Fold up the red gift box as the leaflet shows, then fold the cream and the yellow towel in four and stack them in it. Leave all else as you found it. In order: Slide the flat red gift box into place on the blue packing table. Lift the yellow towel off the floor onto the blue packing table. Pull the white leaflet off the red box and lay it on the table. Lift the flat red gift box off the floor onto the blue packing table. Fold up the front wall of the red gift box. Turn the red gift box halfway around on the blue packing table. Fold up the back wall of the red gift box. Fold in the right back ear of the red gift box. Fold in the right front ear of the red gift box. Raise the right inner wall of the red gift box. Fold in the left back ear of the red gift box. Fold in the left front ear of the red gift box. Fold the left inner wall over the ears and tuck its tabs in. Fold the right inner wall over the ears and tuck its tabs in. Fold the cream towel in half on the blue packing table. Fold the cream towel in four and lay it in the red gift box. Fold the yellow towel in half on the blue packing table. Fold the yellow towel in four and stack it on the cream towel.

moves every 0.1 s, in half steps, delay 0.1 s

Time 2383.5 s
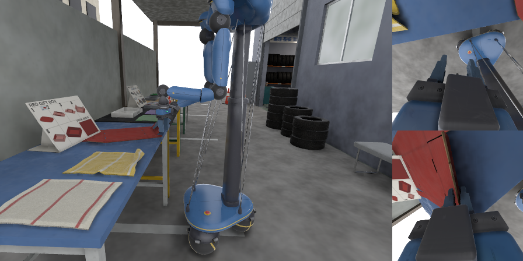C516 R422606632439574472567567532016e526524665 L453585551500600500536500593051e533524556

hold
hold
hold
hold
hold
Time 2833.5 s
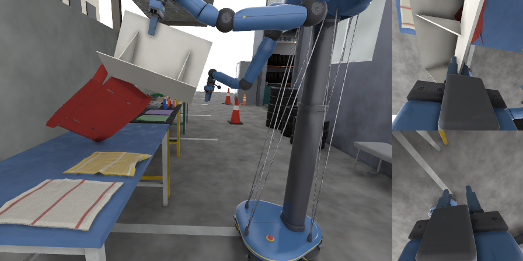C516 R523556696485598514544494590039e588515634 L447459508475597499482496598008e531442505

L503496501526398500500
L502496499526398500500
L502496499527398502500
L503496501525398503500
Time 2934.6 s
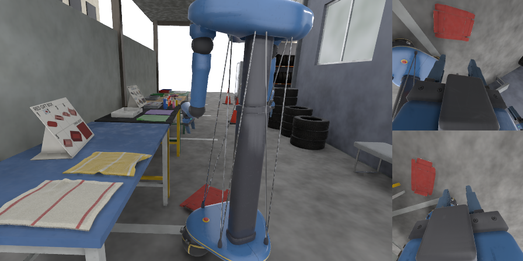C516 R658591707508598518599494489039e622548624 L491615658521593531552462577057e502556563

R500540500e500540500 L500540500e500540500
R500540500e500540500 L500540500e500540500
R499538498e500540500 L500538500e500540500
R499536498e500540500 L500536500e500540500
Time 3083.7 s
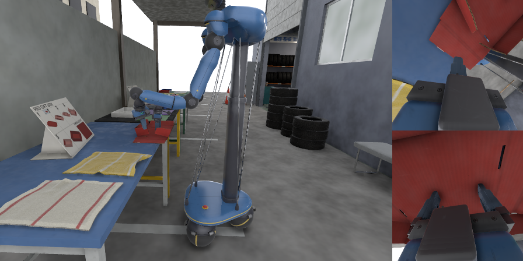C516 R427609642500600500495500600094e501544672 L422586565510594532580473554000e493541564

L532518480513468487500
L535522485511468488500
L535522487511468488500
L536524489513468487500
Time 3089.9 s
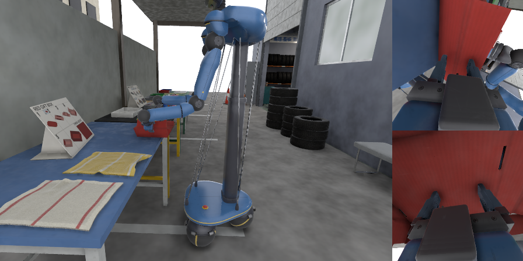C516 R427609642499600500496500600093e501544672 L427591593501550587500413550050e500544565

L491512523
L493512523
L496510519
L496510517497500499500
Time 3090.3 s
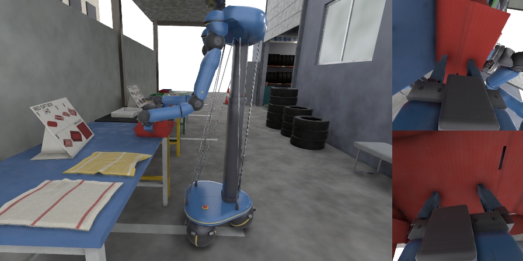C516 R427609642499600500496500600093e501544672 L426593598501550587500413550051e500544566

L498508511487500499500
L497508507477498501500
L497508507472498501500
L497510507471500499500
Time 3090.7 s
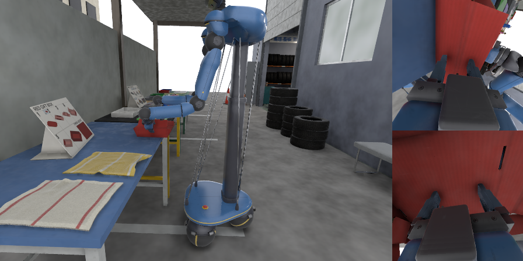C516 R427609642499600500496500600093e501544672 L426593599500561579500421561051e503544568

L497510507471500499500
L497510507471500499500
R506528501 L497512507471500499500
L499512506471500499500
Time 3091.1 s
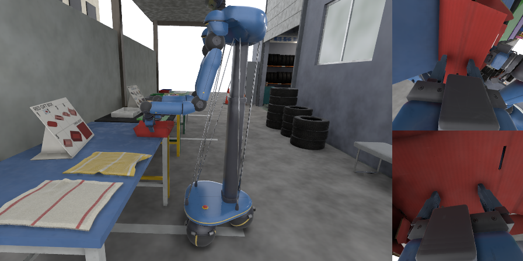C516 R427609642499600500496500600093e501544671 L426594600500576565501435576051e504545570

L498512504470500498500
L498514504473500498500
L497512502483500499500
hold
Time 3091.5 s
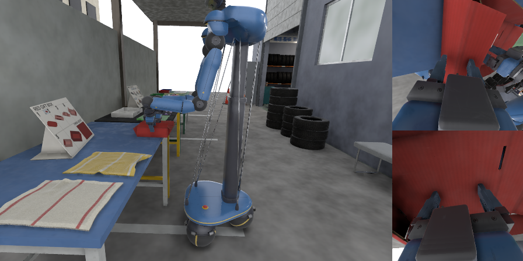C516 R427609642499600500496500600093e501544671 L426595601501586552501448586051e505545572

hold
L496506498513500499500
L495500496528502499500
L495494492532502499500
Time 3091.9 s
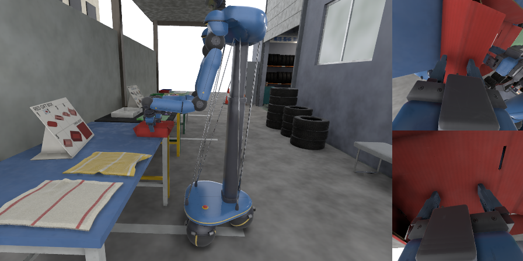C516 R427609642499600500496500600093e501544671 L426594601501580560501440580050e504545571

L495492489535500499500
L495492492537500498500
L496490493532500499500
L497494495519500500500
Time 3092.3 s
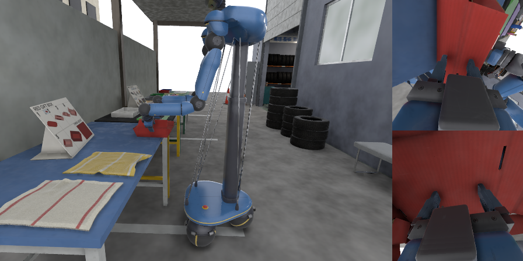C516 R427609642499600500496500600093e501544672 L426592599502561579501421561050e501544567

hold
L497502502502500499500
hold
hold
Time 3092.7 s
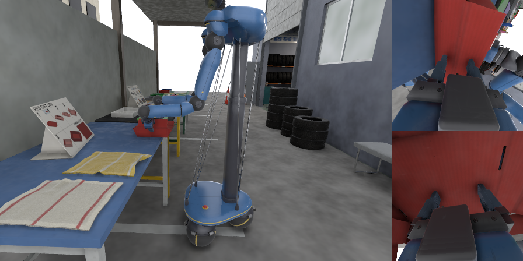C516 R427609642499600500496500600093e501544671 L426591599502558581501419558050e501544567

L496496505509500499522
L497490507519498500500
L496492505521500499500
L497498502518500498500
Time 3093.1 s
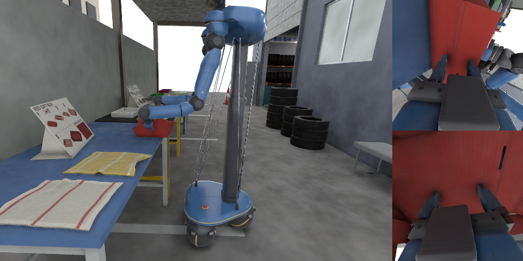C516 R427609642499600500496500600093e501544671 L426590599502549587500413549055e500544566

L497500499
L497500499503500501500
hold
hold
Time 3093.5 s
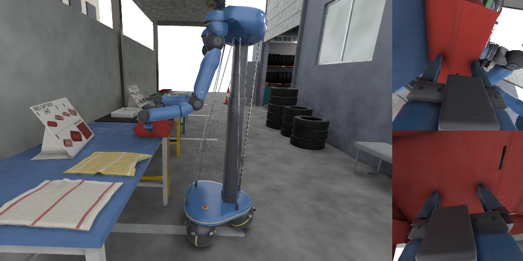C516 R427609642499600500496500600093e501544672 L426589599502545589501411545072e499543566

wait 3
L497506502494500499500
L497508502487500499500
L496508505481500500500
L497510507477500501500
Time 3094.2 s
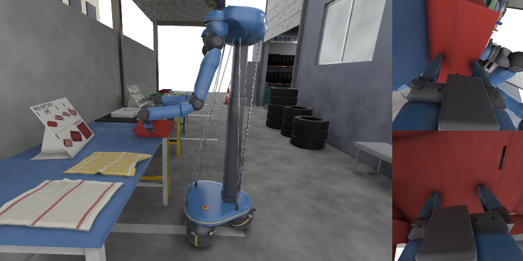C516 R427609642499600500496500600093e501544671 L426590600502553585501415553072e501544567

L497512507476500499500
L497512507476500499500
L497512507478500499500
L496512505481500500500
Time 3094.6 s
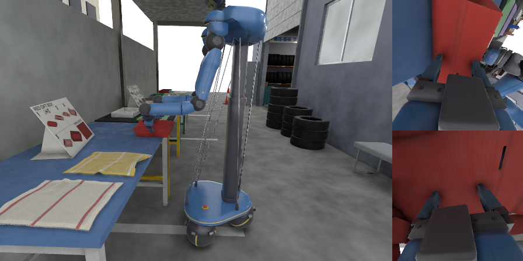C516 R427609642499600500496500600093e501544671 L426592601501567574501426567072e503545569

L497510502487500499500
hold
hold
hold
L497508499
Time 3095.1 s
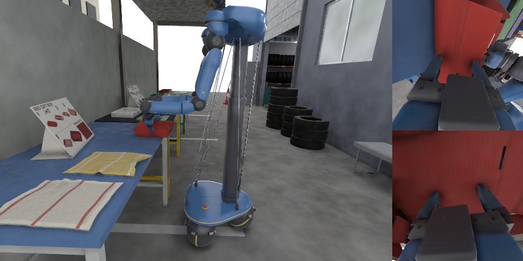C516 R427609642499600500496500600093e501544671 L426592601502571571501429571072e503545569

L496514498
L496516498
L498516497
L498518497
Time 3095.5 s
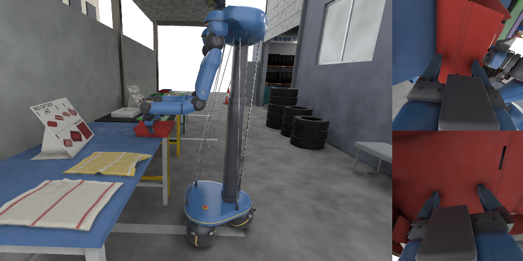C516 R427609642499600500496500600093e501544671 L426594601501570571501429570073e503545569

L498518497
L497518499
L497518499
hold
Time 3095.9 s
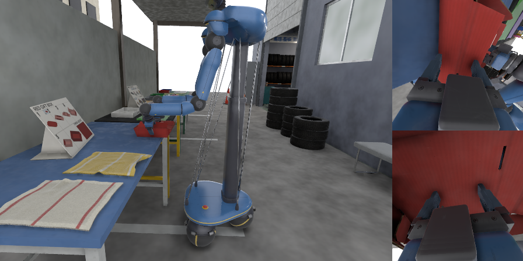C516 R427609642499600500496500600093e501544671 L426596601501570571501429570073e503544569

hold
hold
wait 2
L497504499499500498500
L497496499502500499500
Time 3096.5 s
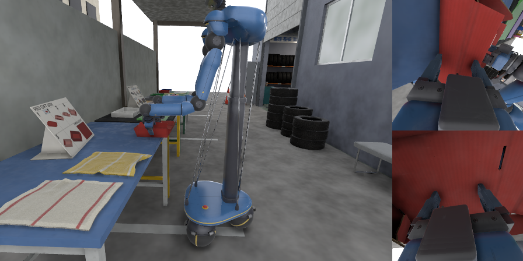C516 R427609642499600500496500600093e501544671 L426596601501570572501428570073e503544569

L497486499509500499500
L497478499516500499500
L496476493523500499500
L496476486528500499500
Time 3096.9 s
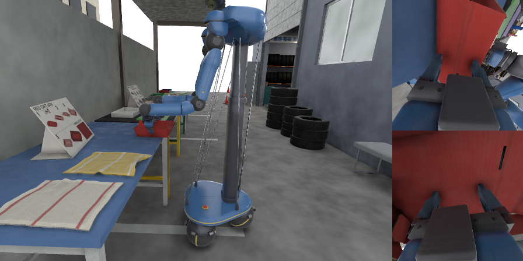C516 R427609642499600500496500600093e501544671 L426592600501563578501422563072e502544568

L496478472
L495480463502500499500
L495476465490500499500
L495470470481500500500
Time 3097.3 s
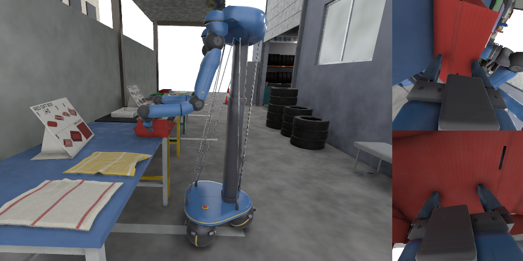C516 R427609642499600500496500600093e501544672 L426587594502556583500417556072e501544566

L497466473475500502500
L498466478471500499500
L495466484468502499500
L495468492468502499500
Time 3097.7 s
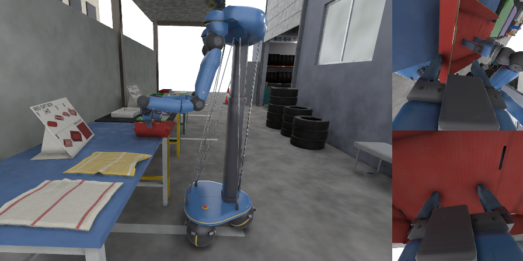C516 R427609642499600500496500600093e501544671 L426579588501572570501430572072e501544566

L494476499471500499500
L496484505477500501500
L496488505483500499500
L498492504487500499500
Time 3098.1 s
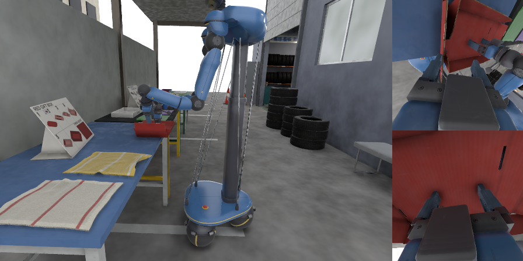C516 R427609642499600500496500600093e501544671 L425573588501584554501446584072e501544568

hold
L496502500
hold
hold
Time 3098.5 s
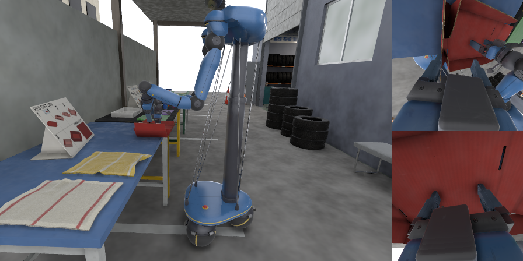C516 R427609642499600500496500600093e501544671 L425572588501586550501450586072e500544569

hold
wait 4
R507518503502498499460 L495502503497502499522
R507508503502498499460 L495504508493502500500
R506490501502498499460 L498502511491500501500
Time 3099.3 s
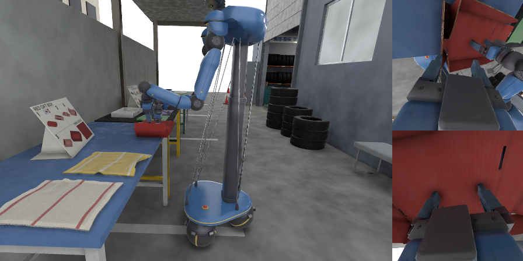C516 R427609642499600500496500600093e501544672 L425573589502587549502451587072e500544569

R504470502 L501500513488500500500
R505450504500502500460 L502500518486500500500
R505442508500508500471 L502502522484500501500
R510452520500518500500 L502504525482500502500
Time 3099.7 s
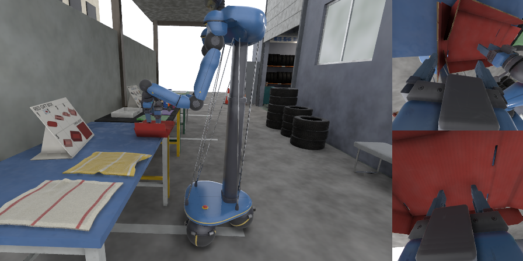C516 R428601643500600500496500600055e502545672 L425573592501592540501460592094e500544571

R514468529500526500500 L501506528482500502500
R514480534500530500500 L500508531484500501500
R515488535501532497500 L500510531486500500500
R518492536501532497500 L500510531486500500500
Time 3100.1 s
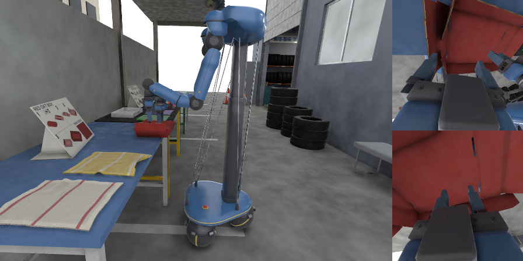C516 R431594650500600500520500598048e506546675 L425575600501596527502473596094e500544575

R518492536500532500500 L501510532487500501500
R517490534500532500500 L501510532488500500500
R515490535500532500500 L501510532488500500500
R517494534500532500500 L500510531488500500500
